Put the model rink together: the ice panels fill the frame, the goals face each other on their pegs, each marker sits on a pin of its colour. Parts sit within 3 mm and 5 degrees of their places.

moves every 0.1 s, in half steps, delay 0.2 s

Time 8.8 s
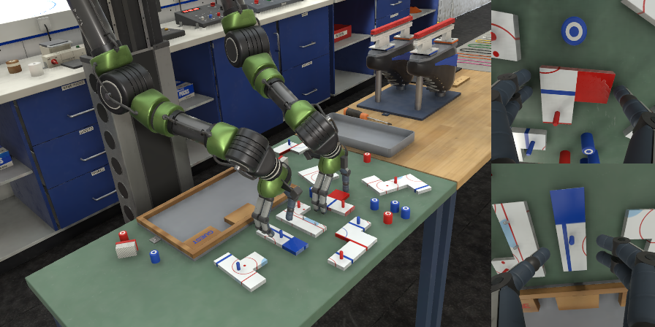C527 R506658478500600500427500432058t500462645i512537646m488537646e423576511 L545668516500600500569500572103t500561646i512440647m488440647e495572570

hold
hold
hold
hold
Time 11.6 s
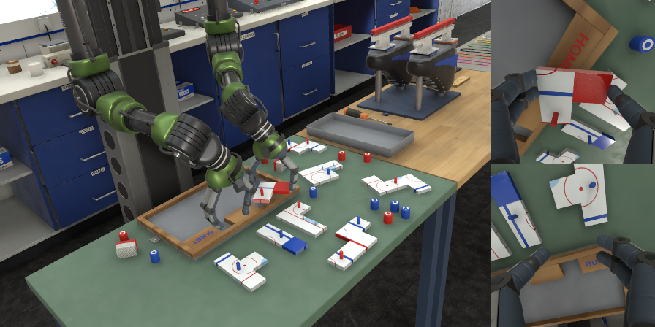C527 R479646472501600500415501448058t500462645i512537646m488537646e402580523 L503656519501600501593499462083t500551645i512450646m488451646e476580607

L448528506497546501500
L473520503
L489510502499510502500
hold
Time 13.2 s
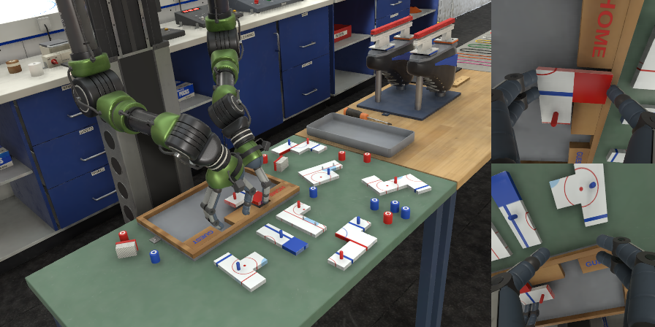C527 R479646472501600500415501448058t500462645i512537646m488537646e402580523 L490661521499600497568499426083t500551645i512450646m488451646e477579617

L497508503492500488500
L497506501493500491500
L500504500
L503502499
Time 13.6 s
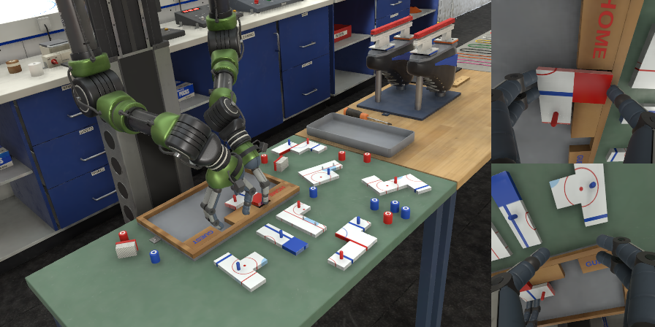C527 R479646472501600500415501448058t500462645i512537646m488537646e402580523 L490663521505600493567491426083t500551645i512450646m488451646e477579619

hold
hold
hold
hold
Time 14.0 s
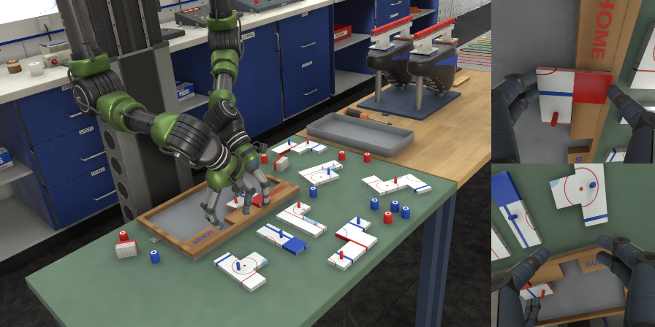C527 R479646472501600500415501448058t500462645i512537646m488537646e402580523 L490663521507599491567488427083t500551645i512450646m488451646e477579619

Lt500487500i500510500m500510500
L499500502t500501500i500500501m500500501
Lt500502500i500498500m500498500
Lt500503500i500498500m500498500
Lt500503500i500497500m500497500
Lt500505500i500495500m500495500
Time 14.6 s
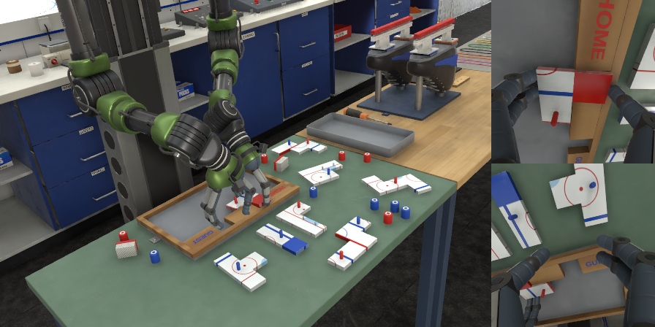C527 R479646472501600500415501448058t500462645i512537646m488537646e402580523 L490663521507599491567489427087t500553645i512448647m488449647e477579619

L497494501t500503500i500496500
L497488501
L497478501
L499472502
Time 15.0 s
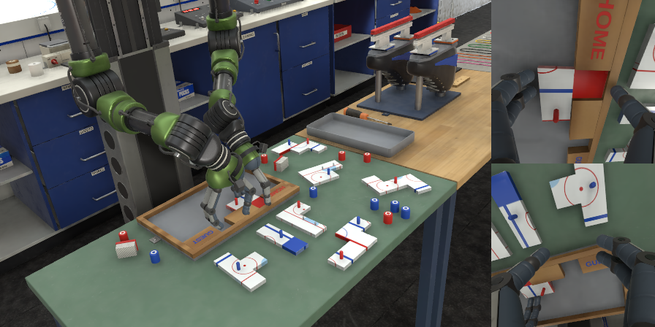C527 R479646472501600500415501448058t500462645i512537646m488537646e402580523 L490663521507599491567489427095t500557645i512445647m488445647e477579619

L499472502
L499476502
hold
hold
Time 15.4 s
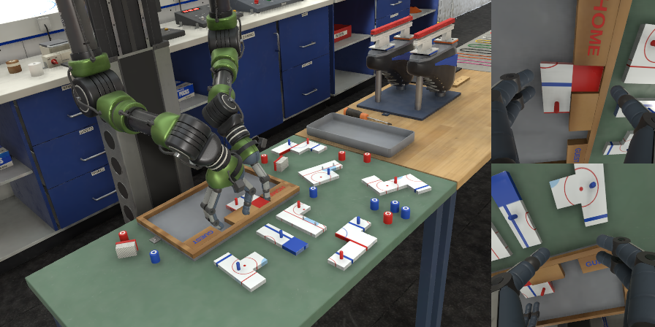C527 R479646472501600500415501448058t500462645i512537646m488537646e402580523 L490659520507599491567488427095t500557645i512444647m488444647e478579620

hold
R507500503500498500500 L512494507500490500500t500504500i500496500m500496500
R518504504500496500500 L530488518502478501500
R531508508500492500500 L560482533504458501500
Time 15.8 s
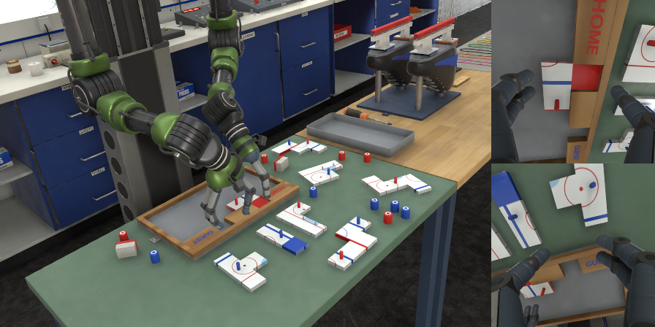C527 R479646472501600500415501448058t500462645i512537646m488537646e402580523 L490658521507599491567489427096t500557645i512444647m488444647e478579621

R544516513500490500500 L586480550503440503500
R561522514500486500500 L615482565504420506500
R573530517500484500500 L633488574503404508500
R581534518498484499500 L643498580503396508500
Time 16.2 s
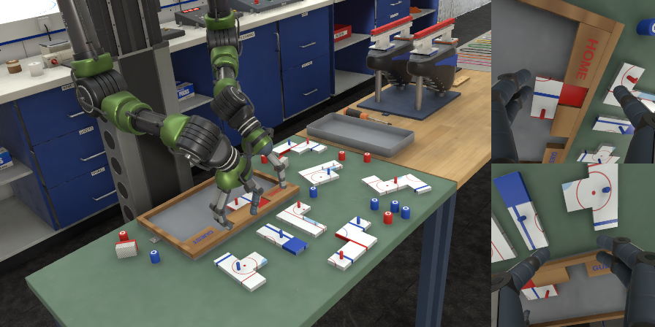C527 R484648473500600500417500444058t500462645i512537646m488537646e405580520 L499655525508600494581490442103t500561645i512441647m488440647e476579622

R581536518498484499500 L645508580502394507500
R570534518501486498500 L634516576502404507500
R556530515501488498500 L616522565500416504500
R539522510 L588522550501438503500
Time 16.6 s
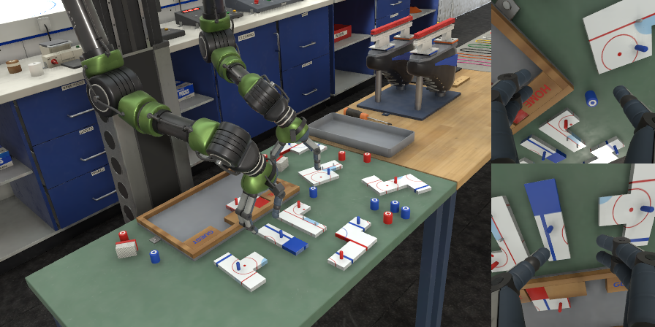C527 R497654476500600500422500437058t500462645i512537646m488537646e415578514 L523655538503600499600497497103t500561645i512440647m488440647e471579617

R525516507500496500500 L559520535500458500500
R513508505 L531512520500476500500
R505504504500498500500
L503500503
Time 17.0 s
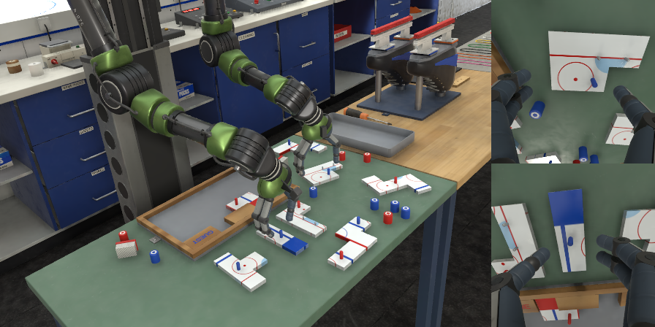C527 R506659478500600500426500433058t500462645i512537646m488537646e423575511 L541659548500600499592500540103t500561645i512440647m488440647e473580609

hold
R498498499
hold
R498502499
R500508500
R500512500
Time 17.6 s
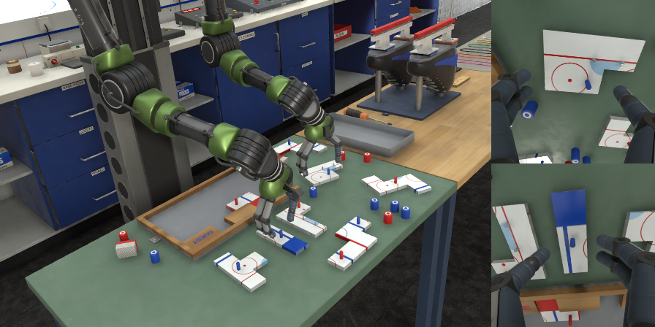C527 R506659478500600500427500432058t500462645i512537646m488537646e424575510 L542659549500600499591500542103t500561645i512440647m488440647e474580608

R500512500
R499514502
R499514502
R499514502
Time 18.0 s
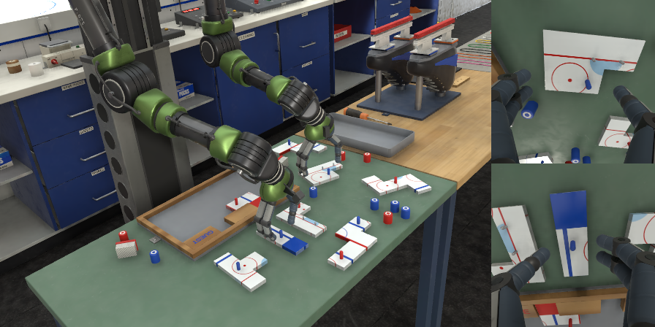C527 R507661478500600500427500432058t500462645i512537646m488537646e425575509 L542659549500600499591500542103t500561645i512440647m488440647e474580608

R498512499
R498512499
R498512499
R499512502
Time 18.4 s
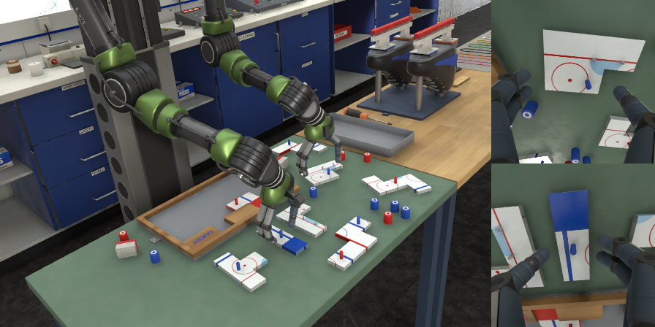C527 R507664478500600500427500432058t500462645i512537646m488537646e426574509 L542659549500600499591500542103t500561645i512440647m488440647e474580608

R499512502
R499512502
R497512501
R497512501
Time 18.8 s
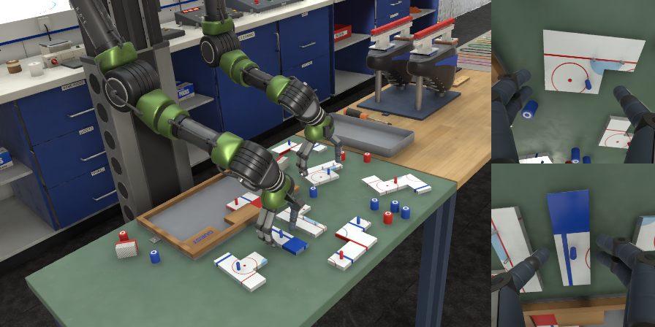C527 R507666478500600500427500432058t500462645i512537646m488537646e427574508 L542659549500600499591500542103t500561645i512440647m488440647e474580608

R497510501
hold
R497498501
Ri500501501m500501501
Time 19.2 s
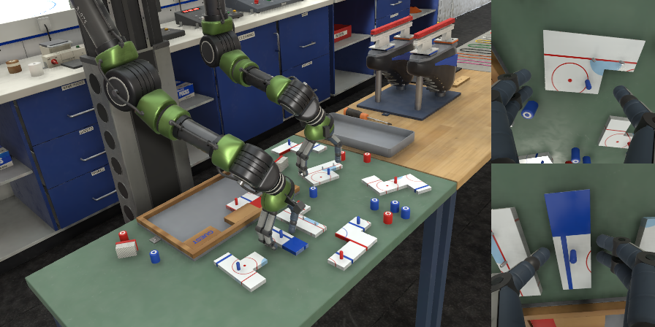C527 R507668478500600500427500432058t500462645i512537646m488537646e428573507 L542659549501600499591500542103t500561645i512440647m488440647e474580608

hold
hold
hold
hold
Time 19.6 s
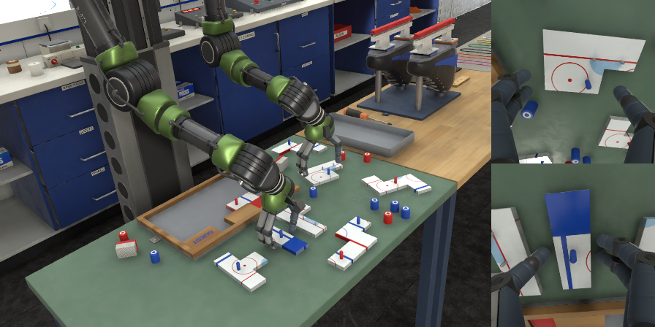C527 R507667478500600500427500432059t500462645i512537647m488537647e428573508 L542659549500600499591500542103t500561645i512440647m488440647e474580608

R499500502t500505500i500495500m500495500
R499502502
Rt500505500
Rt500505500i500495500m500495500
R499502502501500498500t500505500i500495500m500495500
Rt500505500i500495500m500495500
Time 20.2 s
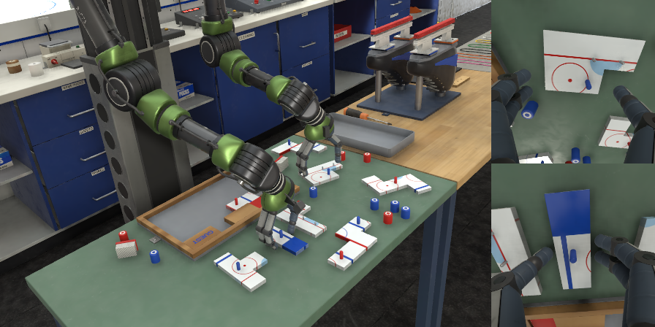C527 R507667478500600500427500432053t500465645i512535647m488535647e428573508 L542659549500600499591500542103t500561645i512440647m488440647e474580608

Rt500505500i500495500m500495500
Rt500505500i500494500m500495500
Rt500502500m500495500
R497500503t500501500i500499500m500499500
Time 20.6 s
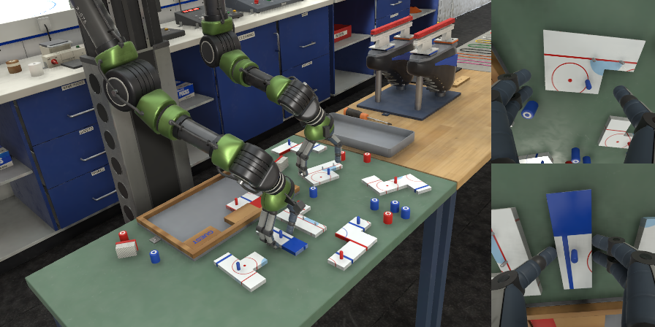C527 R507667478500600500427500432044t500471645i512532647m488532647e428573508 L542659549500600499591500542103t500561645i512440647m488440647e474580608

R492488505t500509497i500493498m500493498
R483472511t500517495i500487497m500487497
R460452521t500523492i500482495m500483495
R433442535t500521492
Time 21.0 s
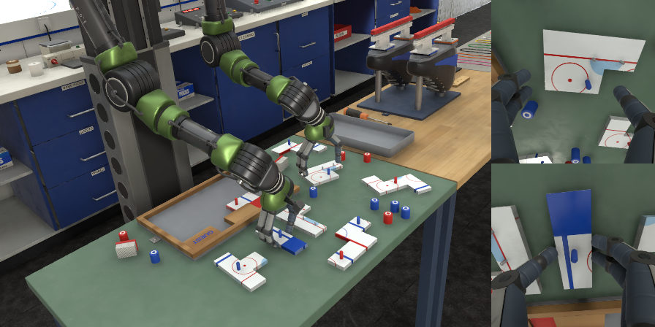C527 R506667478500600500427500432040t500473645i512530647m488530647e428574508 L542659549500600500591500542103t500561645i512440647m488440647e474580608

R401444552t500521492i500482495m500482495
R379454565
R364476572t500520493
R358496575
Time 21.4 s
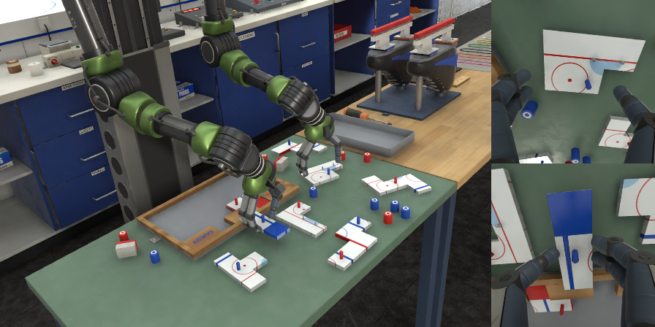C527 R494657485501600500427501432038t500474645i512530647m488530646e414578517 L542659549500600499591500542103t500561645i512440647m488440647e474580608

R369514568500498500500
R388524558
R420528542
R448528530499498502500
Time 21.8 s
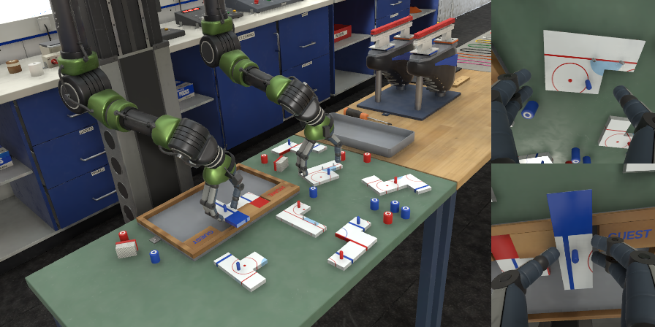C527 R473656496501600500427501432038t500474645i512530647m488530646e391580532 L542659549500600499591500542103t500561645i512440647m488440647e474580608

R473518515
R489510507
hold
hold
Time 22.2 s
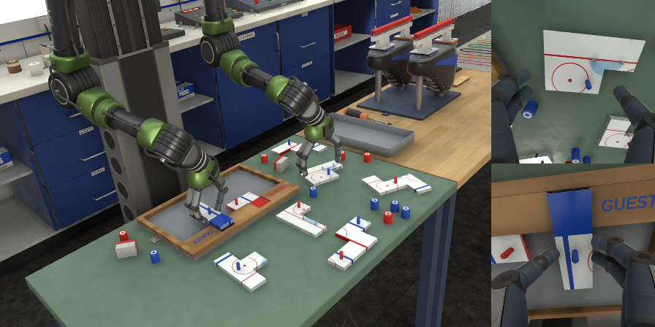C527 R462661502501600500428500431038t500474645i512530647m488530646e383579538 L542659549500600500591500542103t500561645i512440647m488440647e474580607

hold
R501498503 L499504502
L500508500
R502502501 L500516500
R500508500 L501520498
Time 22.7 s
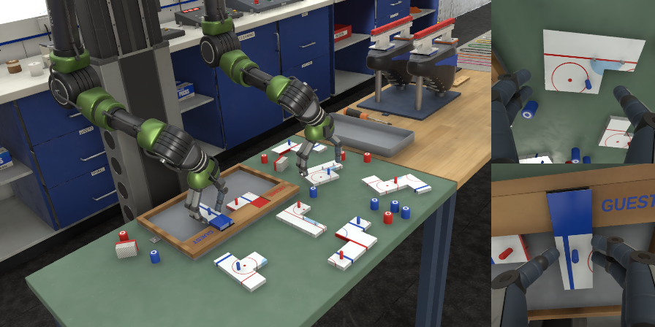C527 R462661502500600500428500431038t500474645i512530647m488530646e383579538 L542659549500600500591500542103t500561645i512440647m488440647e474580607

R500514500 L500524500
R499516502 L500524500
R499514502 L497522501
R499512502 L497518501
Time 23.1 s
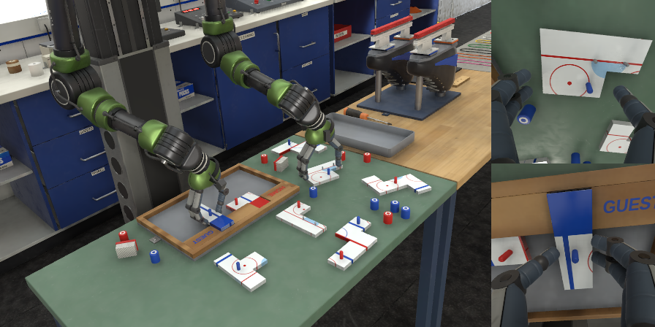C527 R463663501500600500428500431038t500474645i512530647m488530646e383579537 L542663549500600500591500542103t500561645i512440647m488440647e475580606

R500506500 L497514501
R501502498 L499510502
L499506502
hold
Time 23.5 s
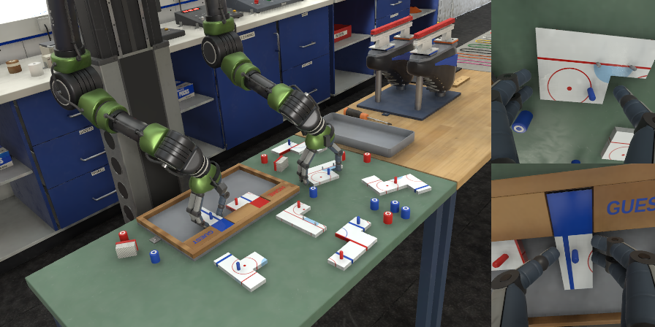C527 R463665502500600500428500431038t500474645i512530647m488530646e384579537 L542666549500600500591500542103t500561645i512440647m488440647e476580605

hold
hold
R499500502t500510497i500490498m500491498 Lt500494500i500504500m500504500
Rt500501500i500499500m500499500 L500500500
Rt500499500i500502500m500502500 Lt500494500i500504500m500504500
